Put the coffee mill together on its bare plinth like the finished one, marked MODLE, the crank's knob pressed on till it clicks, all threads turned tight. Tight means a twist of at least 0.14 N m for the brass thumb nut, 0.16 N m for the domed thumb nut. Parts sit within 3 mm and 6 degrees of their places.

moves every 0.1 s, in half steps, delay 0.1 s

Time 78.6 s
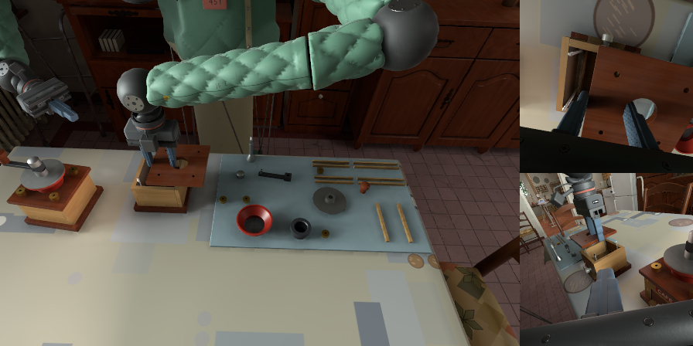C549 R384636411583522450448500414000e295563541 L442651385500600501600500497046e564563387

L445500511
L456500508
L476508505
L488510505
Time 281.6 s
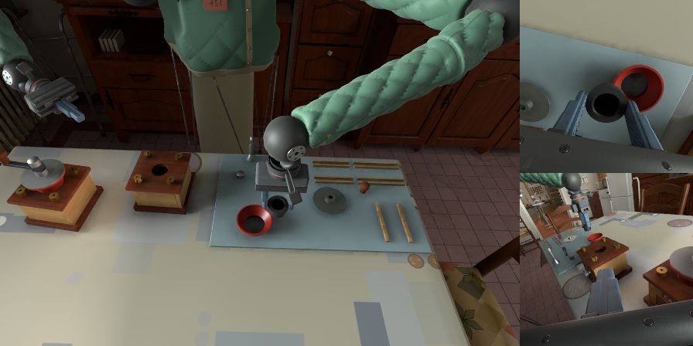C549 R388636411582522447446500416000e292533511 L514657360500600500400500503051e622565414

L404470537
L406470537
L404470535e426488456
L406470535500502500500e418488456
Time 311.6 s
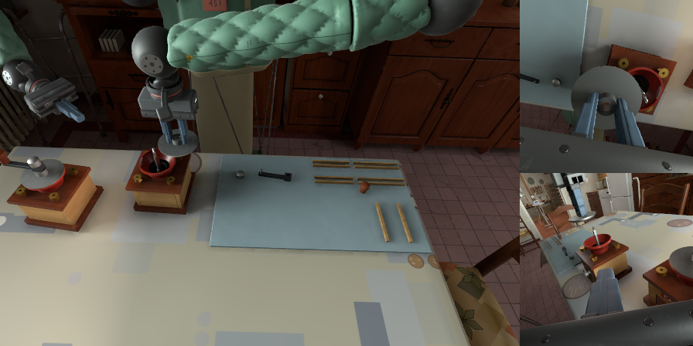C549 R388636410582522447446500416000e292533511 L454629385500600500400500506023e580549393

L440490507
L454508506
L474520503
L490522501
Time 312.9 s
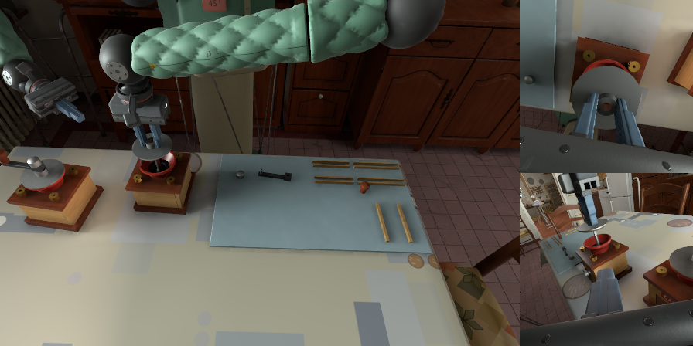C549 R388636410582522447446500416000e292533511 L440636386500600500400500506023e564554388

L502514502
L502506504
hold
hold
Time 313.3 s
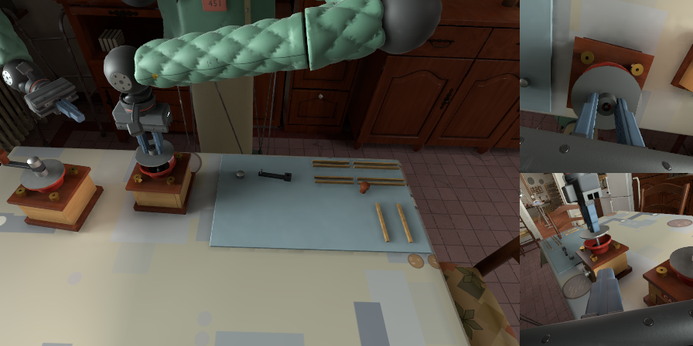C549 R388636411582522447446500416000e292533511 L440640386500600500400500506023e563555388

hold
L500500502
L502504502
L502508502
L502508502
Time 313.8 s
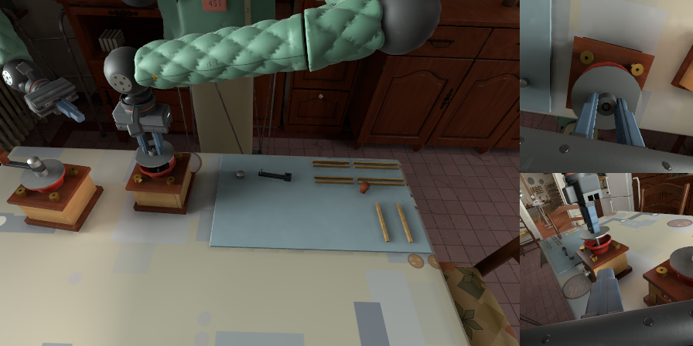C549 R388636411582522447446500416000e292533511 L440641386500600500400500506023e563556388

L500508504
L500508504
L502508502
L502508502
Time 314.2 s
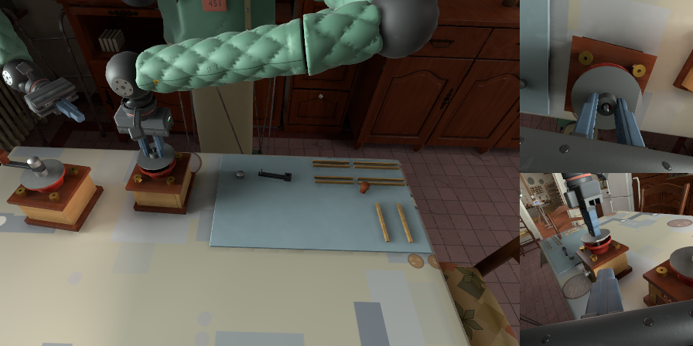C549 R388636410582522447446500416000e292533511 L440643386500600500400500506023e563557388

L502508502
L502508502
L502508502
L502506502
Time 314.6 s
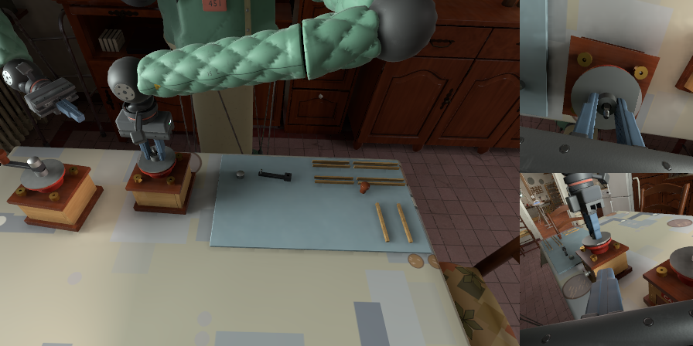C549 R388636410582522447446500416000e292533511 L440646386500600500400500506023e563559387

L502502502
hold
hold
L502500502500500500519
hold
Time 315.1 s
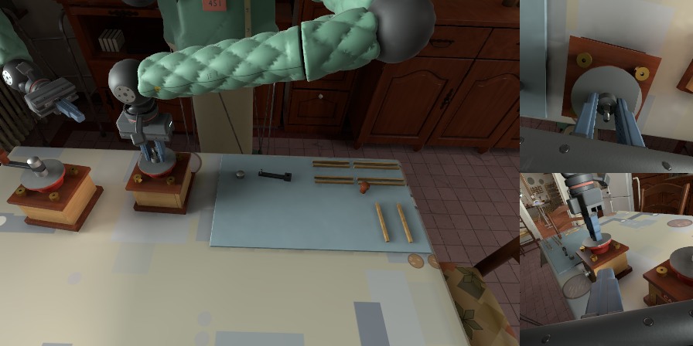C549 R388636411582522447446500416000e292533511 L440647386500600500400500506023e562560387

hold
hold
L502492504
L502476504
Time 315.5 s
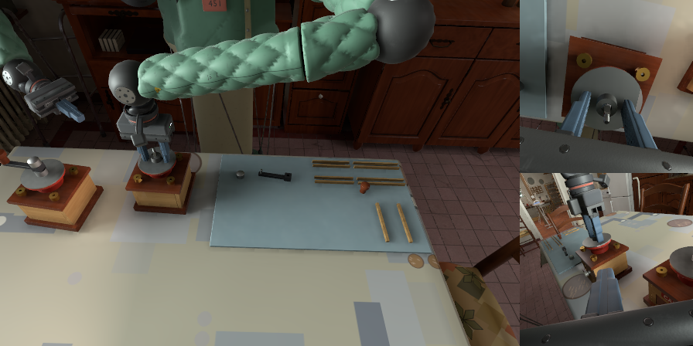C549 R388636410582522447446500416000e292533511 L440647386500600500400500506042e562560387

L504458502
L512446503e508472504
L520442503e516468507
L528446504500498500500e524472509
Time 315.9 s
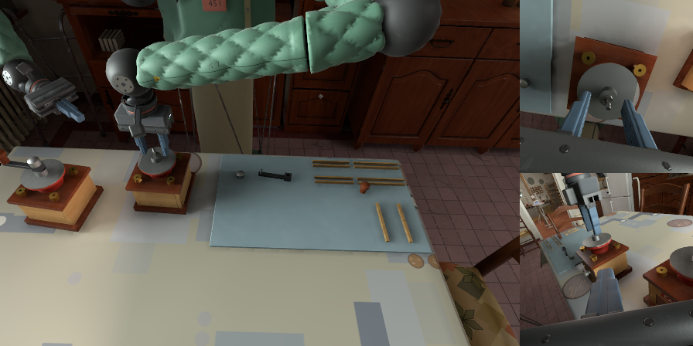C549 R388636410582522447446500416000e292533511 L441640386500600500400500506042e564555388

L536454504e529476512
L546460502500498500500
L554468503500496500500
L562480503500496500500
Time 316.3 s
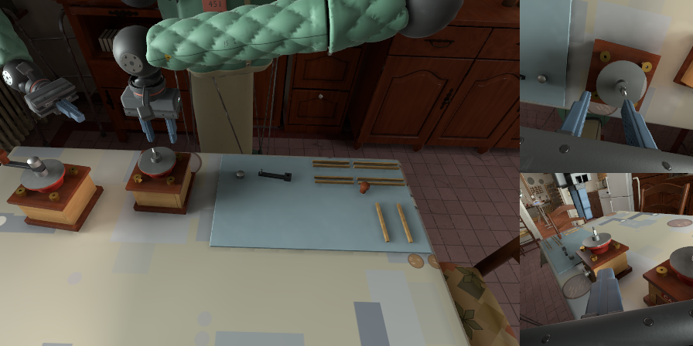C549 R388636411582522447446500416000e293533511 L449630386500600500400500505042e572549391

L568490504500496500500
L574498504500496500500e561502521
L582506504500494500500e569500528
L590514505500494500500
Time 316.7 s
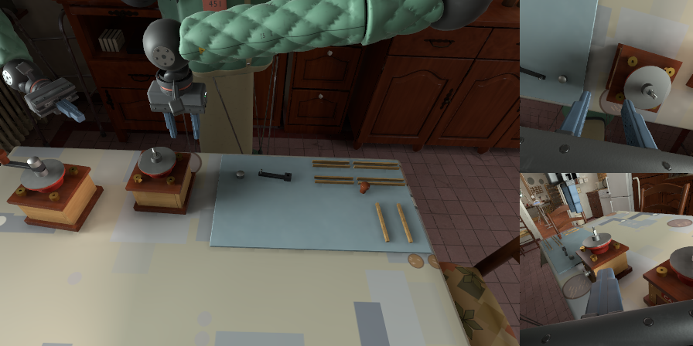C549 R389636410582522447446500416000e292533511 L463627386500600500400500502042e587548396

L596520505500494500500
L600526505500494498500
L604532506500494498500e580520544
L604532504500494500500e579518550
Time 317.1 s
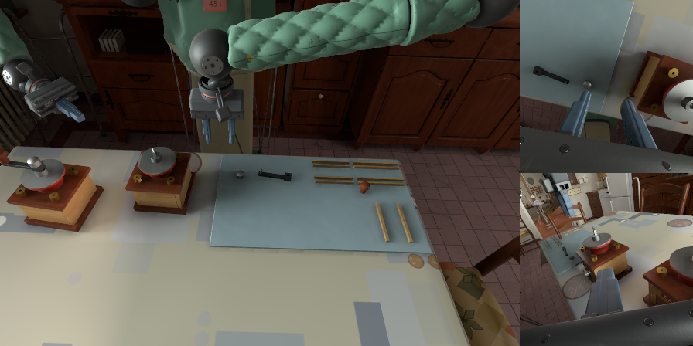C549 R389636411582522447446500416000e292533511 L484632387500600500400500497042e606551405

L604534504500494500500e579520554
L606534506500494500500e579524560
L604532504500492500500e573520562
L604534506500492500500
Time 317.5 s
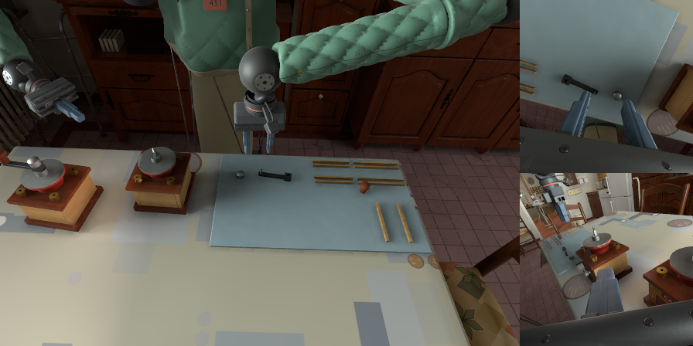C549 R389636411582522447446500416000e292533511 L507640387500600500400500493042e625554418

L606534506500494498500
L604534504500494498500
L602532504500494500500e560520571
L604532504500494500500e558518575
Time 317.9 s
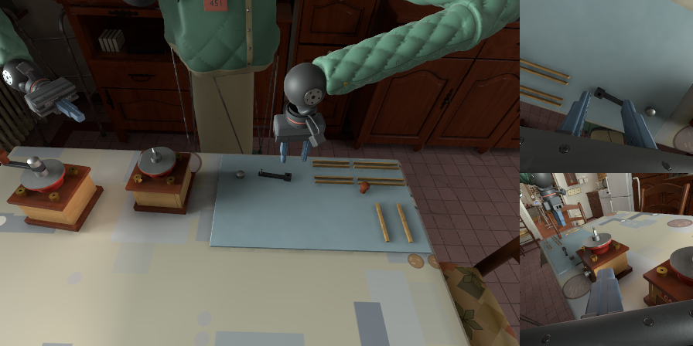C549 R389636411582522447446500416000e292533511 L529648388500600500401500487042e642560434

L606534504500494500500e552518575
L604534506500492500500e548520575
L606532506500492498500e542518572
L606534504498494498500e538520572
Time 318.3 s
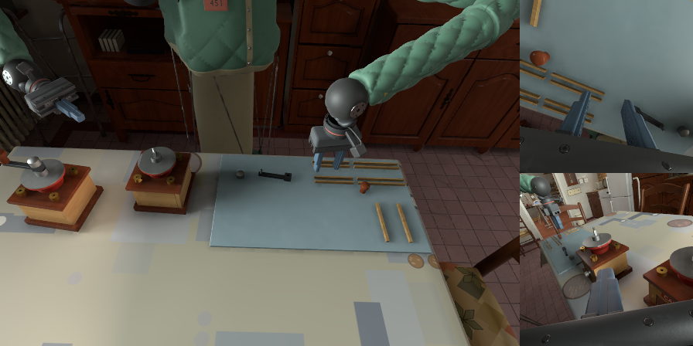C549 R389636411582522447446500416000e292533511 L552656388499600500402499482042e654563452

L598532503498494500500e534520570
L586528505500494500500e527514558
L572522504500496500500e518512543
L552514503e512506531
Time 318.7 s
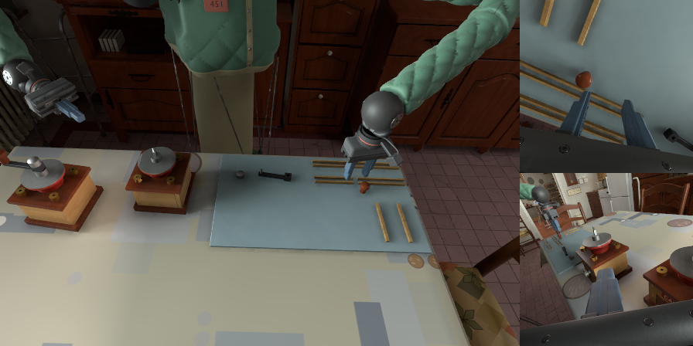C549 R389636411582522447446500416000e292533511 L573663389500600500403500478042e662567468

L532510502500498500500
L514502501
hold
hold
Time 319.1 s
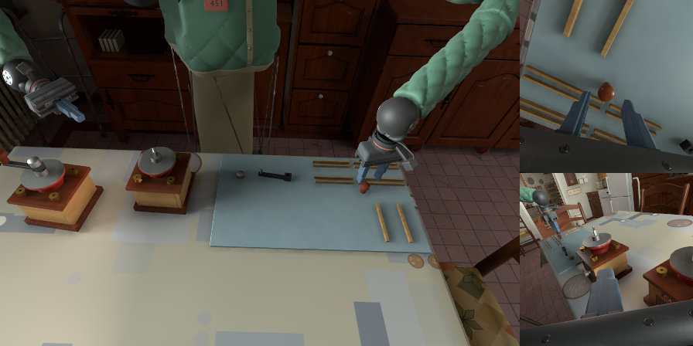C549 R388636411582522447446500416000e292533511 L581666389499600500403500476042e664568474

L502510502
L502524502
L502534502
L502536502
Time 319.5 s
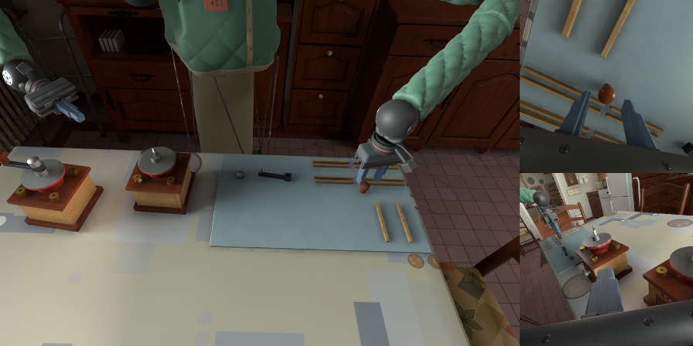C549 R388636411582522447446500416000e292533511 L581669389500600500403500476042e664569473

L502528502
L500518504
L500508504
hold
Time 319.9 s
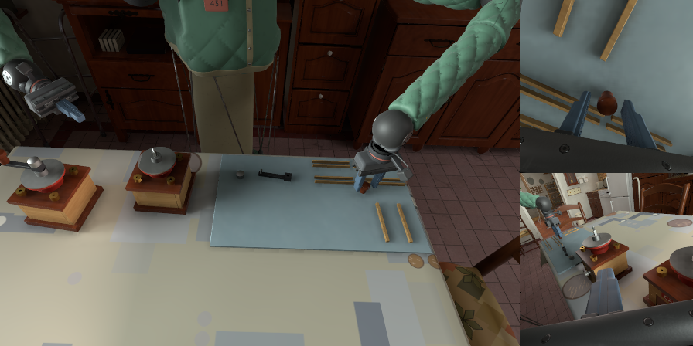C549 R389636410582522447446500416000e292533511 L581675389500600500403500476042e664573472

hold
hold
L500498502500500500471
hold
hold
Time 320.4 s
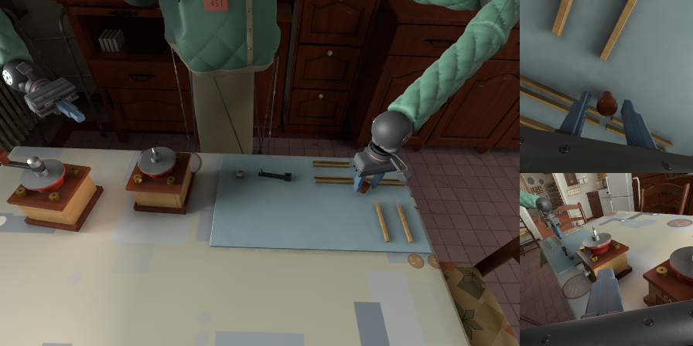C549 R388636411582522447446500416000e292533511 L581676389500600500403500476041e664573472

hold
hold
hold
L498482502500498500500
L490466503500494500500e498480494
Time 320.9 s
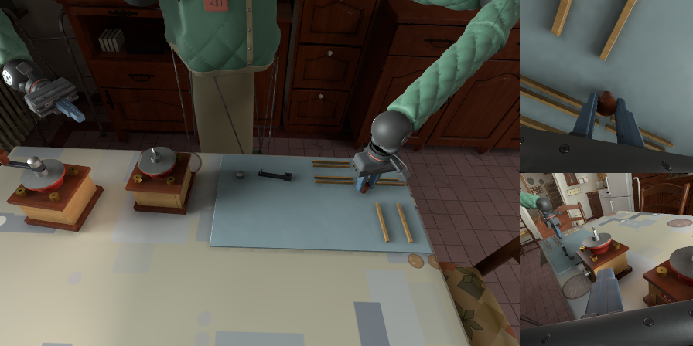C549 R389636411582522447446500416000e292533511 L581676389500600500403500476024e664573471

L470462506498486500500e493484484
L449470511500478500500e488492469
L427480516500468500500
L409484519500458500500
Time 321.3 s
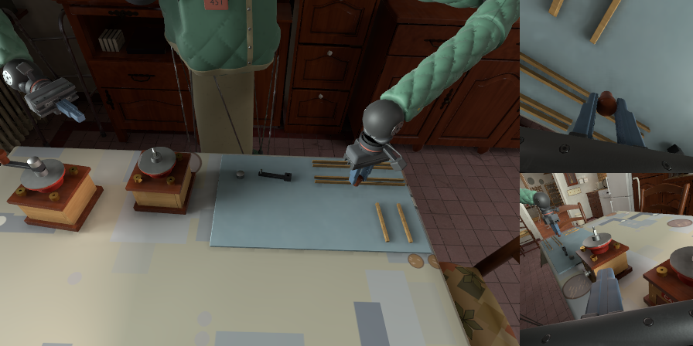C549 R388636411582522447446500416000e292533510 L573668391500600500407500464024e663570469

L399490523500454500500e466508428
L397488520500454500500e460506422
L395486522500452502500e456510422
L399486523500452502500e452514421
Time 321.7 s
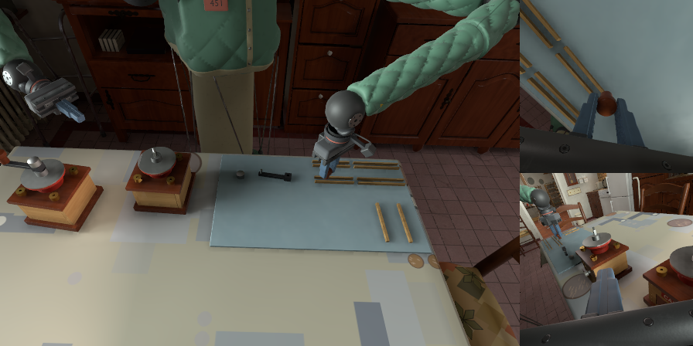C549 R388636410582522447446500416000e292533511 L550666395501600500425500434024e656571454

L397488522500452500500e446516417
L399490521500454500500e442514417
L397490520500454502500
L403486519500456502500
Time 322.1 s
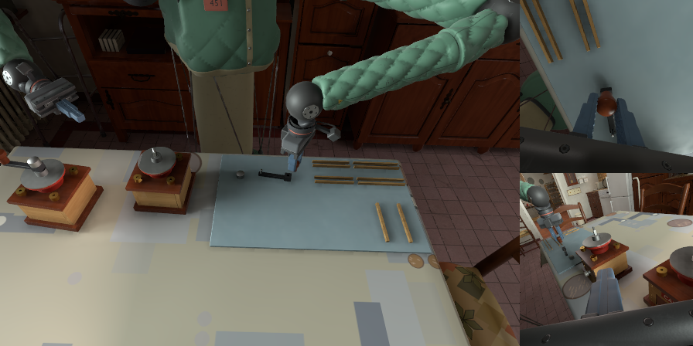C549 R388636410582522447446500416000e292533511 L527664399500600500453500412024e644574437

L415488519500460500500
L431492516500468500500
L449494513500476502500
L470494508500484502500
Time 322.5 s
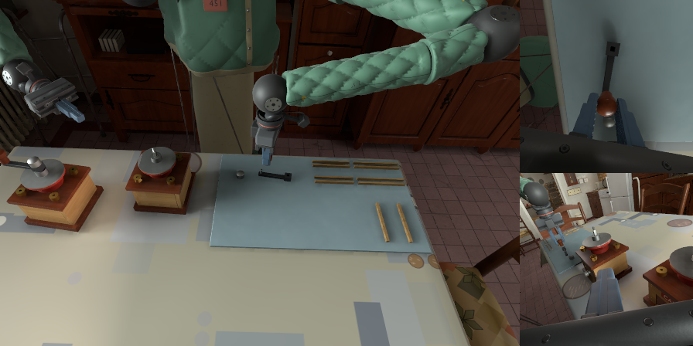C549 R388636410582522447446500416000e292533511 L510662402501600500478500402024e631578422

L486496505
hold
hold
hold
L502512502e496502496
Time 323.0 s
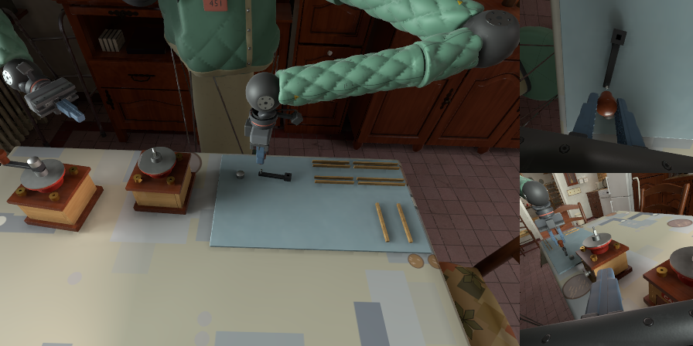C549 R389636411582522447446500416000e292533511 L507662403500600500483500401024e628579420

L504528502
L504536502
L502538500
L502530500
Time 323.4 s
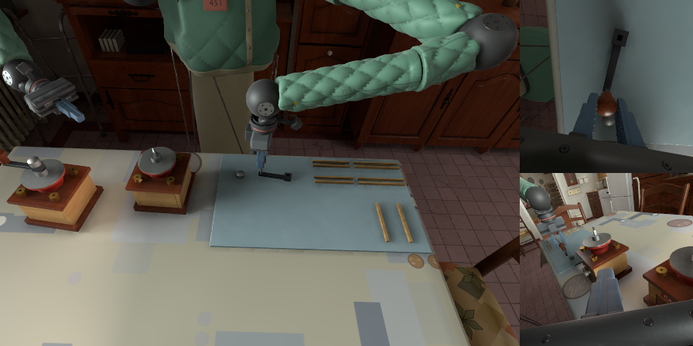C549 R388636411582522447446500416000e292533511 L507667403500600500483500401024e628581419

L502520504
L502510504
hold
hold
